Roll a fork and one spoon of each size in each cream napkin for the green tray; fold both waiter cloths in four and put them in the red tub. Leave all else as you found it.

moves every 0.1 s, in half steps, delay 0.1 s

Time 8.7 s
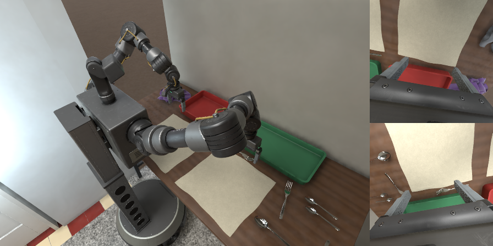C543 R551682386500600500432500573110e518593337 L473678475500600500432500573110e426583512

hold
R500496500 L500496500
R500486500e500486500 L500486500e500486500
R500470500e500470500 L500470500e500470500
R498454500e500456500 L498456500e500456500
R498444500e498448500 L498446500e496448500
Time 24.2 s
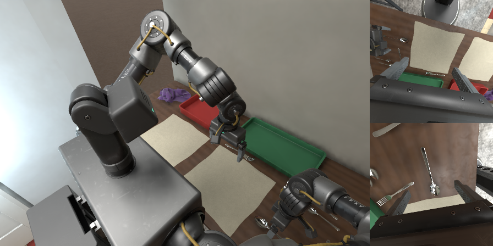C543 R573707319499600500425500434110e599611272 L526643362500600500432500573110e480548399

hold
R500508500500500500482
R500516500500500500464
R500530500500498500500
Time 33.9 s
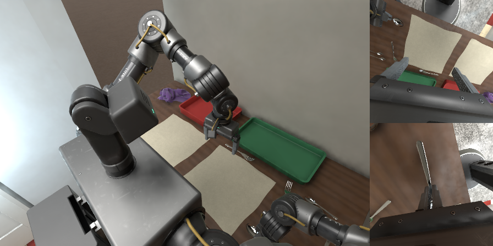C543 R558722307500600501415500447006e598626270 L521646372500600500423500564110e475550408

R487482571500494500500e494484583 L488532575500472498500
R485492589498494500500e490488601 L488538579502468498494
R483500600498494500500e482496606 L490540583502468498500
R484500604500494500500e477498598 L490542583502468498494
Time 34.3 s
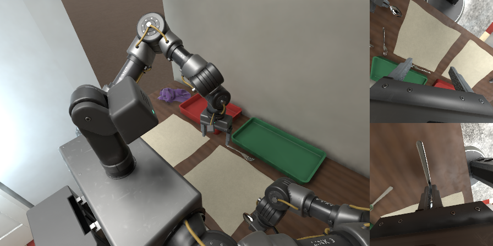C543 R556718319500600500417500445006e598622284 L519651385501600500413501550092e471554418

R484500602502494500500e475496590 L492540581500468496500
R482500602502492500500 L492540581502466496495
R482502602 L492540583502466498500
R484500602500494500500 L490540583502468498494
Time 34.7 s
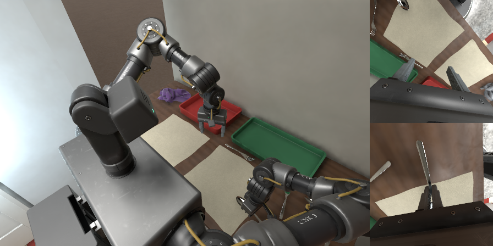C543 R553719338500600500419500441006e593622302 L517659400502600501405502530081e467561428

R484500602500494500500 L490542583500468498500
R483500600500492500500 L490542581502468498495
R481502600502492500500 L492540579502468498500
R484500602502492500500 L492540581502468498494
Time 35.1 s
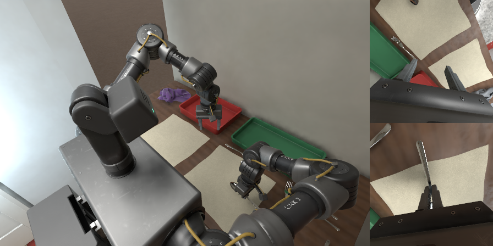C543 R550719357500600499422500438006e586622317 L516667416503600502401503510070e463568436

R484500602502494500500 L492540581502468496500e478532530
R484500602502494500500 L492540583502468496495e476540532
R481502600502494500500 L492540581502466496500
R483502596500494500500 L492540577500468498494e478552532
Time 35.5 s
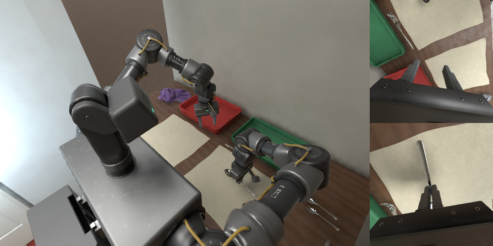C543 R547719376500600500424500434006e576623330 L514675431504600503401505489059e459574442

R486506581500494500500 L495538567502470498500e486548525
R491512563 L498534554502472498495e491540519
R495520536 L505528536502474496500e499528510
R499524516502498498500 L510522521502476496495
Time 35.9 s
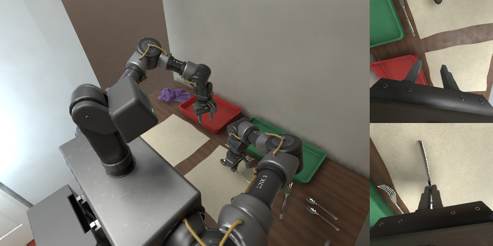C543 R544720392499600499427499432006e564624341 L513682444505600504405506469048e456583447

R500528502 L511520511502478496500
R500530500 L511520509502478496497
R500530500 L509520507502480496500
R500528500 L509520509500480498500
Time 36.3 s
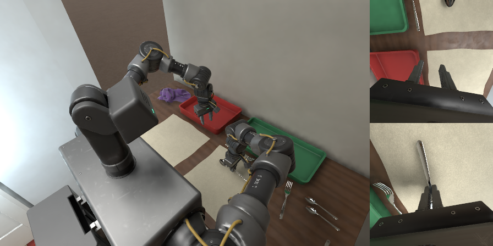C543 R544725394500600500428500431006e561627343 L515686447506600506410508457040e456587447

R500520500 L509514507500486498500
R500514498 L504510504500490498500
L502504500
L500502500
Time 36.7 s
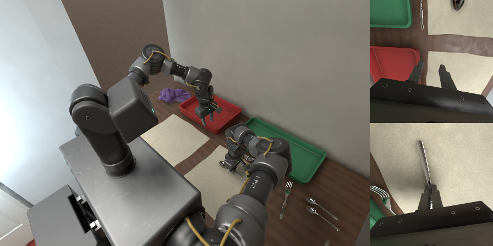C543 R544730394500600500428500431006e560630343 L516689449507600507416510447040e457590448

L500500500
hold
R500500500
R500500500500500502507
R500502500
